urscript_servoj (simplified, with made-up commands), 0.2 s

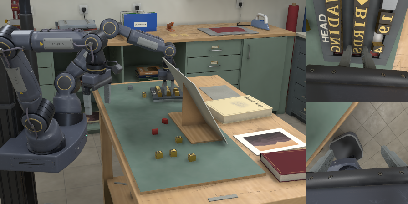R joints 1 -5 -4 90 -20 93 14, 341 -350 1094, -1 0 -100, -35 -94 0, 110. L joints 2 36 -11 71 -14 70 95, 553 333 910, 0 0 -100, 98 19 0, 23. Torso joints 434. Base. Camera 636 -1588 1587, -8 93 -36, 100 9 0
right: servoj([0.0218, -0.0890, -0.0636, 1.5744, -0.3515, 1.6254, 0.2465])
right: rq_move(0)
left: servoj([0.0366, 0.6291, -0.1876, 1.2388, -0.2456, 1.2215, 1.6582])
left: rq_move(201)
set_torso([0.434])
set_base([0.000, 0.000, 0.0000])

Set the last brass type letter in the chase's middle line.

left: servoj([0.0383, 0.6279, -0.1879, 1.2418, -0.2462, 1.2198, 1.6567])
left: rq_move(167)
set_base([0.000, 0.000, 0.0004])
